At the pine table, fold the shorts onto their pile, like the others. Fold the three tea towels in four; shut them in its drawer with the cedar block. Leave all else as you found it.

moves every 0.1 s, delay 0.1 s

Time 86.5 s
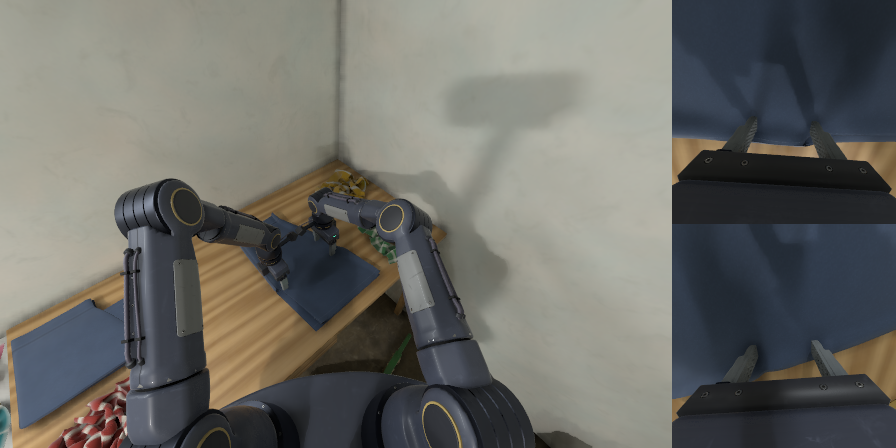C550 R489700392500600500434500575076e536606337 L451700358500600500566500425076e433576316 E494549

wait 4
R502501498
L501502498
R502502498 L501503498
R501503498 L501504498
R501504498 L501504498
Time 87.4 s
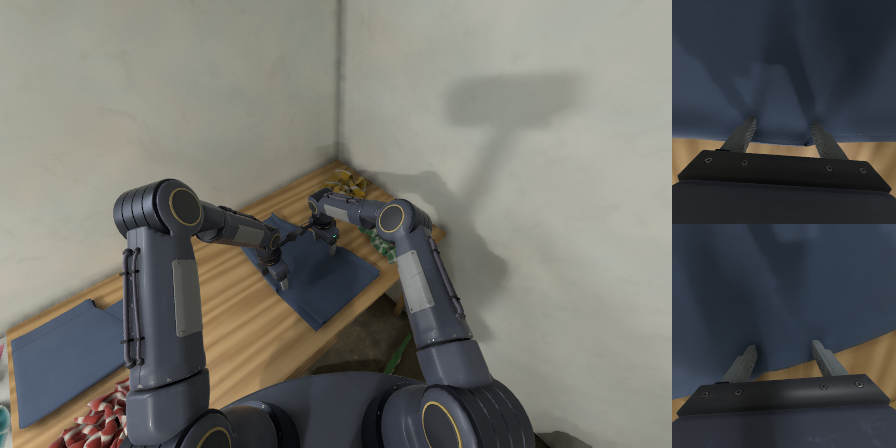C550 R489700392500600500434500575079e536606337 L451700358500600500566500425079e433576317 E494549

L501505498
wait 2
R502504498500500500492 L501504498500500500493
hold
L501505498500500500492
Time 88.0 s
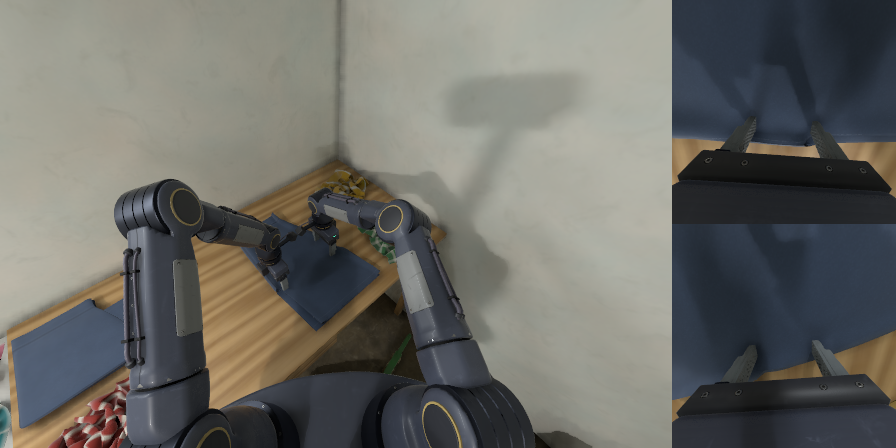C550 R489700392500600500434500575078e536607337 L451700359500600500566500425079e433576317 E494549

hold
hold
hold
R501504498500500500494 L501504498499500501494
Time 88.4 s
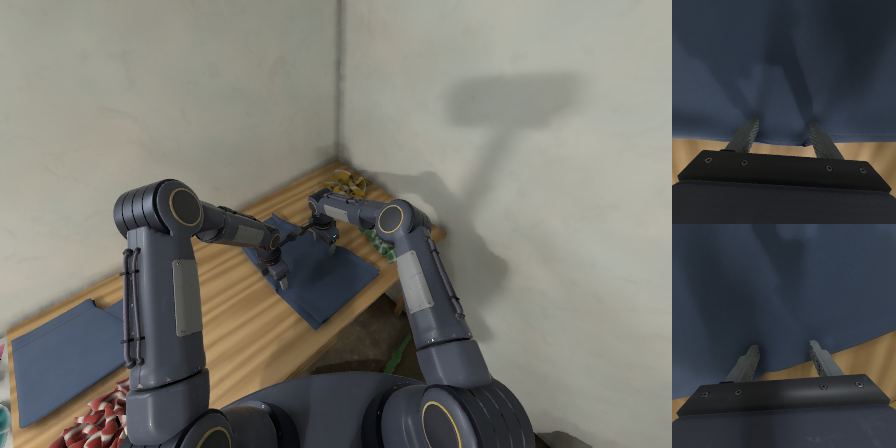C550 R489700392500600500434500575071e536607337 L451700359500600501566500425071e433576317 E494549

hold
hold
L501504498500500500500
R502504498500500500493 L501505498500500500492
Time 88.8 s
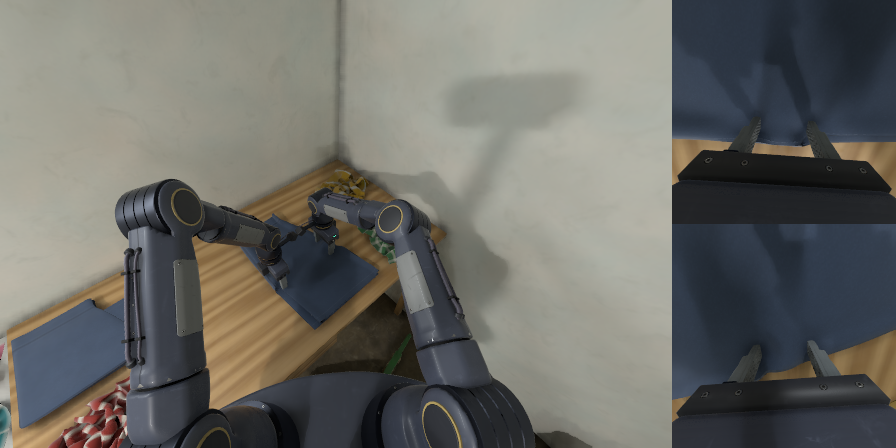C550 R489700392500600500434500575066e536607337 L451700359500600500566500425066e433576317 E494549

hold
hold
hold
R501504498500500500493 L501504498500500500493
hold
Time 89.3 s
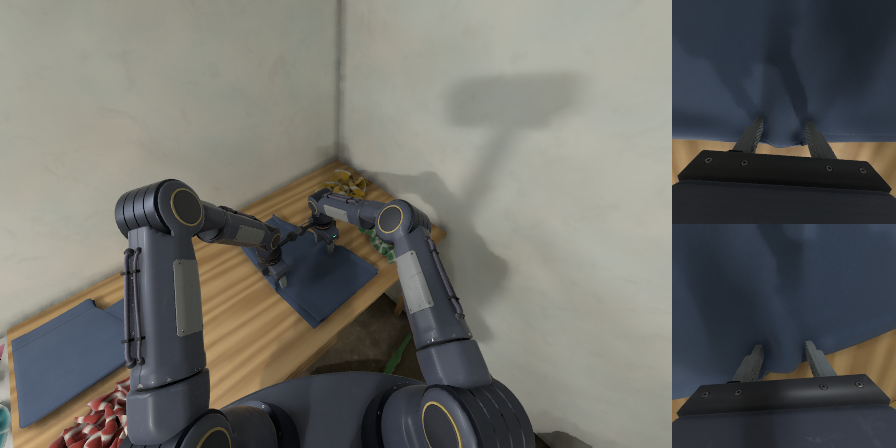C550 R489700392500600500434500575053e536607337 L451700359500600500566500425053e433576317 E494549

hold
hold
R502504498500500501493 L501505498500500500493
hold
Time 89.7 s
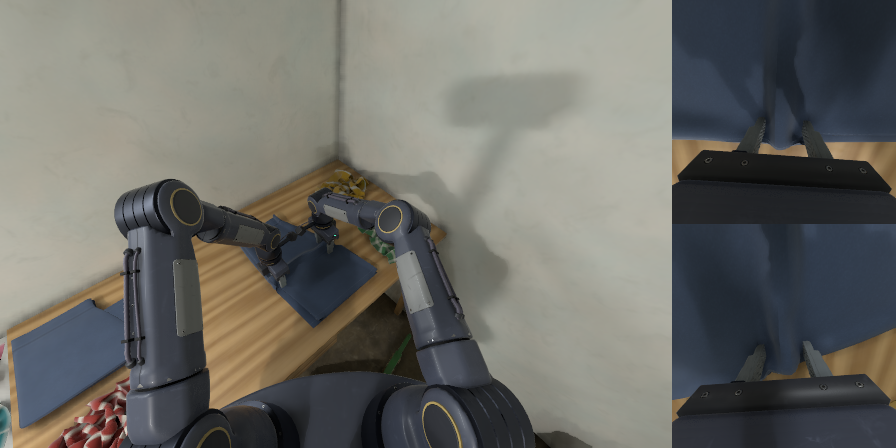C550 R489700392500600500434500575047e536607337 L451700359500600500566500425047e433576317 E494549

hold
hold
R502504498500500500493 L501504498499500501493
hold
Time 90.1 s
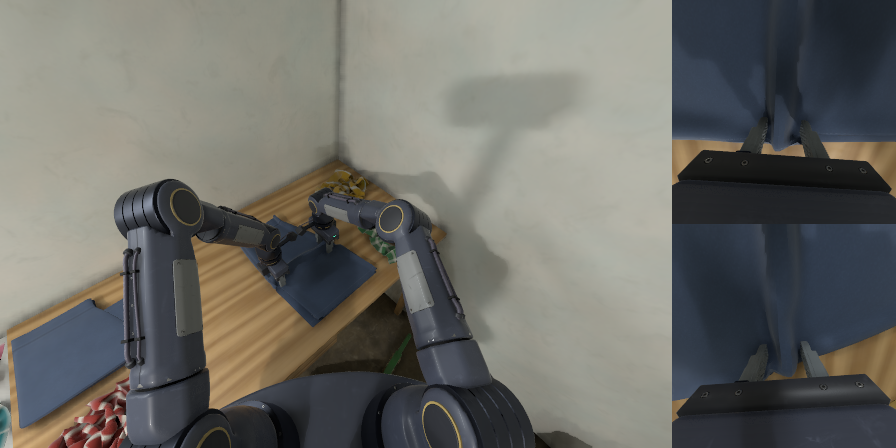C550 R489700392500600500434500575040e536607337 L451700359500600501566500425040e433576317 E494549

hold
L500505498500500500500
R501504498500500500493 L500505498500500500493
hold
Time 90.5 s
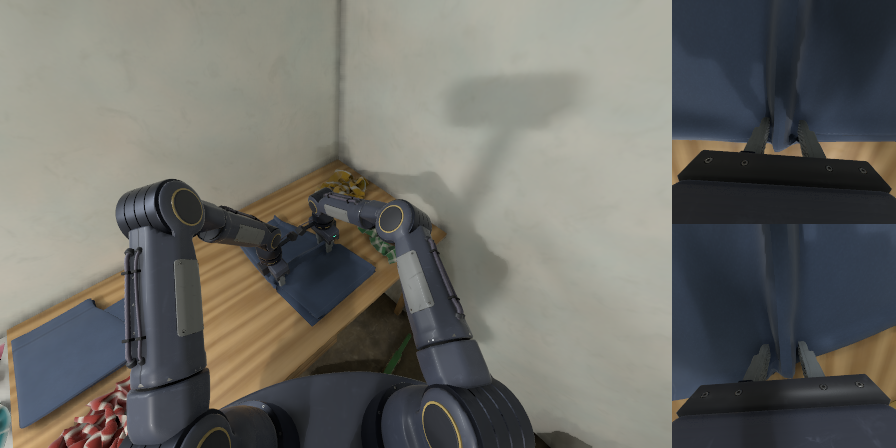C550 R489700392500600500434500575040e536607337 L451700359500600500566500425040e433576317 E494549

L501505497
hold
R502504498500500500493 L501505497500500500493
hold
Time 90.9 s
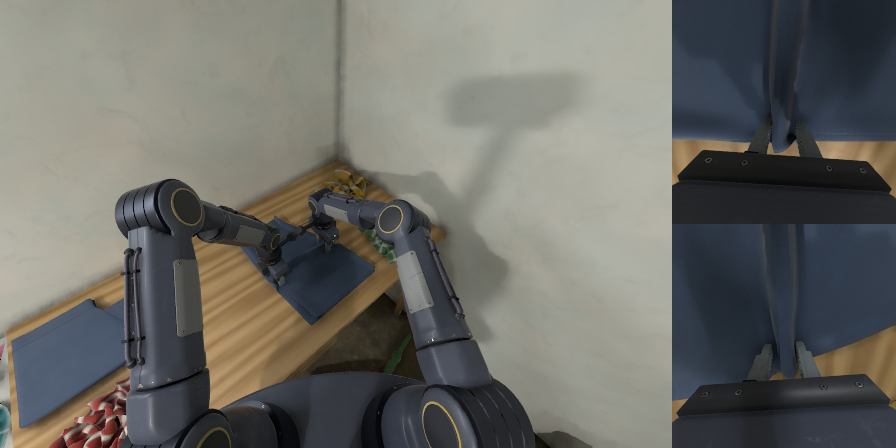C550 R489700392500600500434500576027e536607337 L451700359500600501566501425028e433576317 E494549

hold
hold
R502504498500500500493 L501505498499500500492
hold
hold
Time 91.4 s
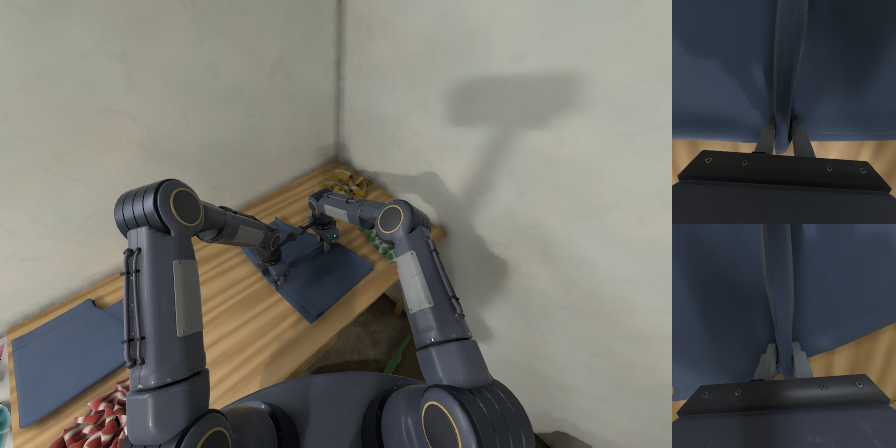C550 R489700392500600500435500576021e536607337 L451700359500600501566500425021e433576317 E494549

hold
R501504498500500500493 L501505497500500500492
hold
L501505497499500500492
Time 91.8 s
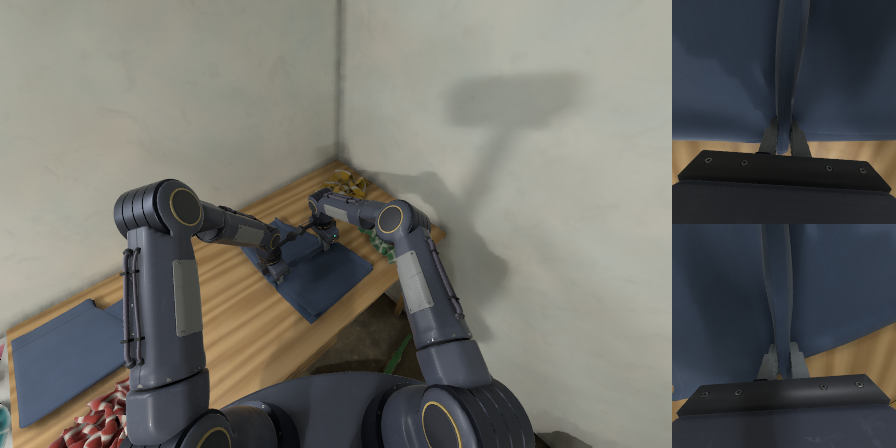C550 R489700392500600500435500576015e536607337 L451700359500600501566501425016e433576317 E494549

L501505497499500500492
R501504498500499500492 L501506497499500500494
R502504498500499500492 L501505497499500501494
R502504498500500500494 L501505497499500501494
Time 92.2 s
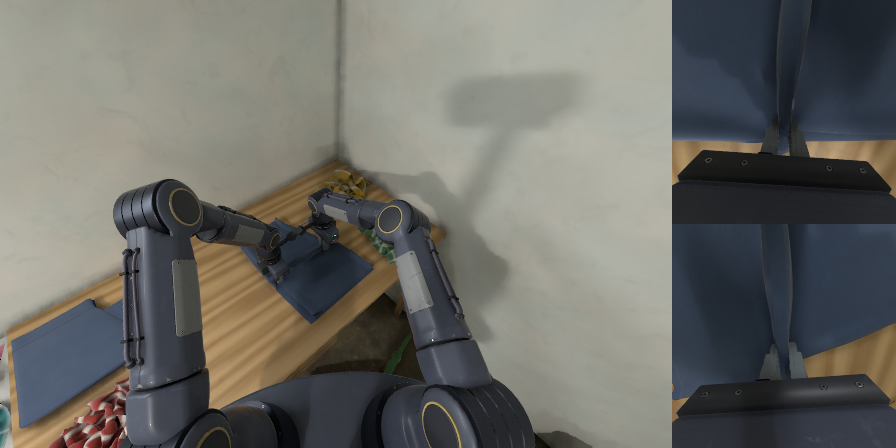C550 R489700392500600500434501575012e536607337 L451700359500600500566500425012e433576317 E494549

R502504498501500501494
R501504498501500500494 L501506497500500500500
R501504498500500500500
hold
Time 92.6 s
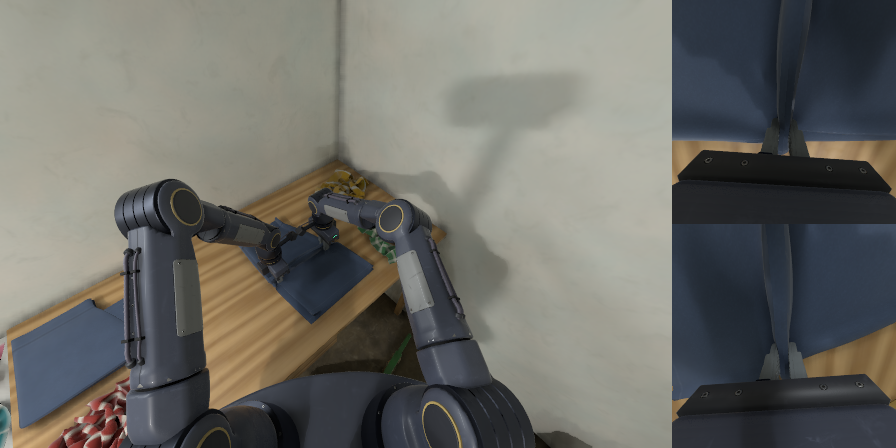C550 R489700392500600500434500575011e536606337 L451700359500600500566500425012e433576317 E494549

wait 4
R501501498 L501503497
R501497498 L501499497
R501489498 L501491497
R502481498 L502483497e490495495
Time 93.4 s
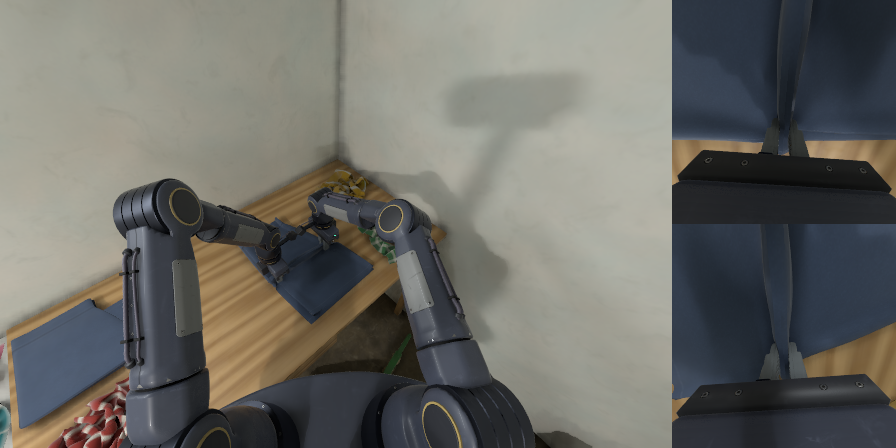C550 R489699392500600500434500575011e536605336 L451699358500600500566500425011e433574316 E494549

R502474498 L502475497
R501470498 L501471498
R501470499 L501470499
R502469499 L501470499
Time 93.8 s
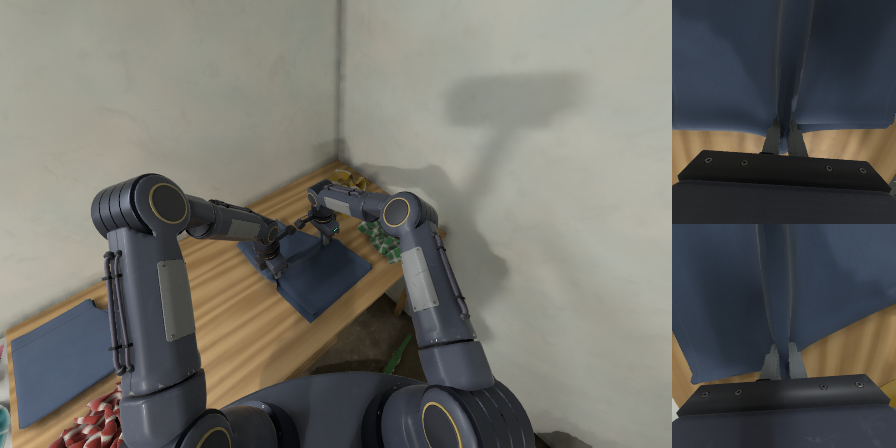C550 R489688392500600500434500575011e538598335 L451689358500600500566500425010e430568310 E494549

R502469499501501501500e500492498 L501469499501501501500
R502467498502501502500e502489498 L501467499
R503466498502502502500e502488497 L501466500502502502500
R502465498503502502500 L500465500503503503500
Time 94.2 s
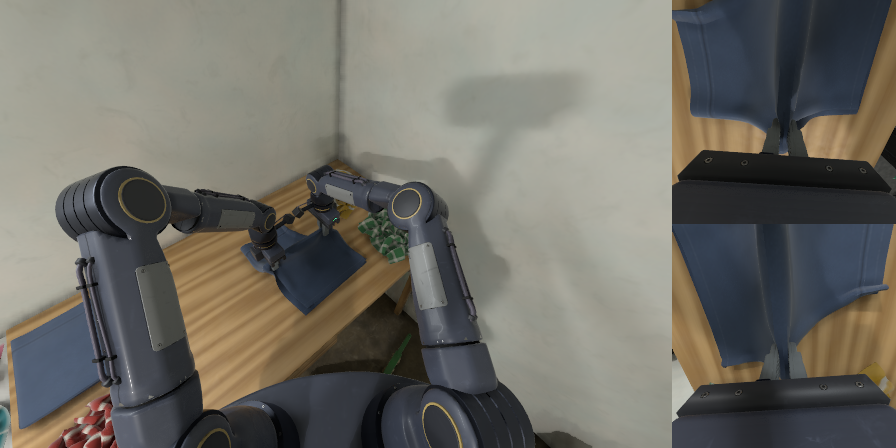C550 R489675392498600502435498576011e542589333 L451675358499600502565502424010e429560304 E494549

R503465498503503502500 L500465501503503503500
R504465497503503503500 L500464501503502503500
R504464497503503503500 L501464502503502503500
R505465497503502503500 L501465502503503503500
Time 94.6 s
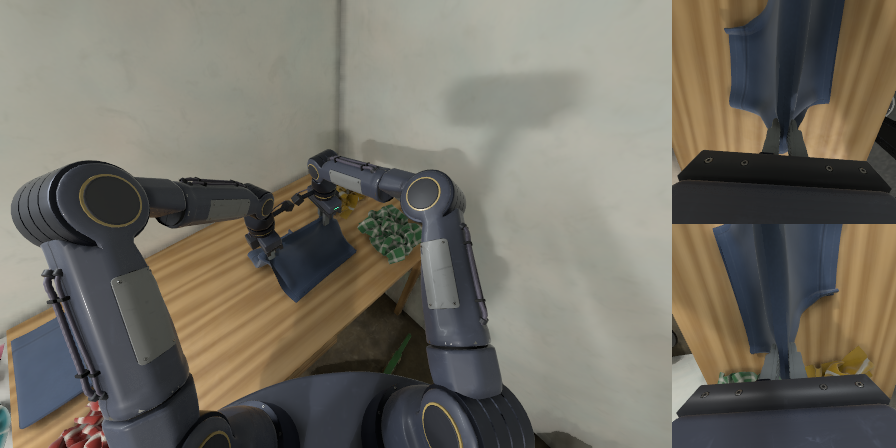C550 R490662391496600506438493578011e545582330 L450663359496600506563507422010e429554298 E494549

R505465497504503503500 L500465503504504503500
R505466498505505503500 L500466504505505503500
R505469498506507504500 L501470506507507504500
R505473499508509504500 L501473508508509504500
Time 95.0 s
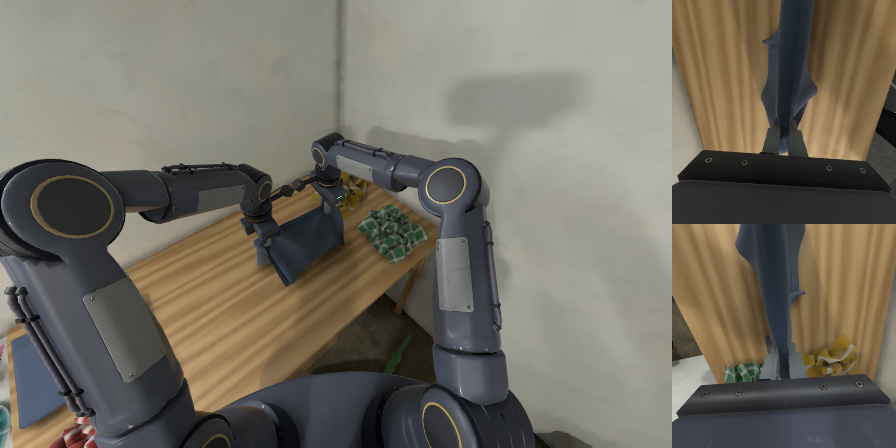C550 R491646391492599513443485581011e551571324 L450647361492599513557515419010e429547289 E494549

R506475500509510503500 L501475510509510504500
R506476501509510503500 L501475512509510503500
R507476501508510503500 L501476514509510503500
R508477501508510504500 L501476516509510503500
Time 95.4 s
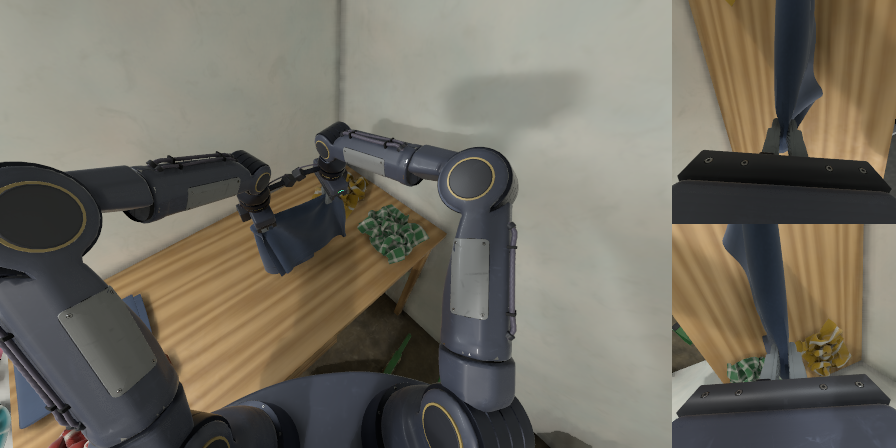C550 R493636392490596526456472585011e554562318 L450636366490596526544528415010e429545284 E494549

R508477501509510504500 L502478518509510504500
R508478501509510503500e501492492 L502478519509510504500
R508480502509510503500 L502480520509510503500
R509482502509510503500 L501481522509510503500
